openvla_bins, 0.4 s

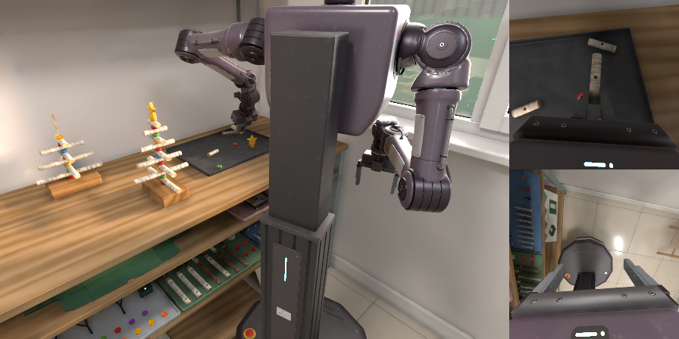R 426 57 1130, 1 89 46, 85 24 -48, 110. L -66 -184 1494, -22 57 79, 88 -24 42, 19. Base. Camera 611, -1 -88 -47

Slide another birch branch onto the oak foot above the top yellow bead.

128 128 128 128 128 128 255 81 102 76 128 89 107 0 128 128 128
